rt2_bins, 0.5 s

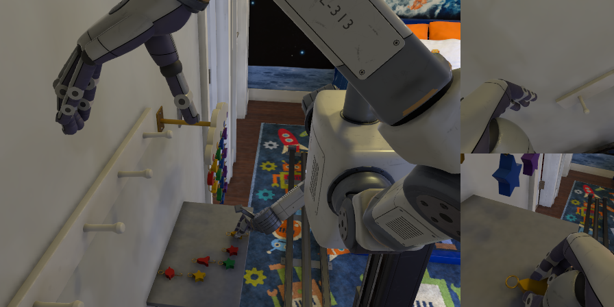R 294 -405 31, 50 -5 -86, -9 -100 0, 5, tips 15 32 124, 16 59 125, 6 43 73, -10 40 64, -21 39 58. L 414 368 921, 0 0 -100, -100 0 0, 96, tips 15 12 123, 21 -106 124, 4 -106 125, -13 -107 122, -28 -104 102. Base. Camera 310 763 1120, 1 -85 -53, -100 -1 0

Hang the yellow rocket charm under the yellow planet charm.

0 129 147 184 120 60 126 255 128 128 128 128 127 127 128 128 125 128 128 124 128 129 126 128 128 128 128 128 128 0 128 128 128 128 128 128 128 128 128 128 128 128 128 128 128 128 128 128
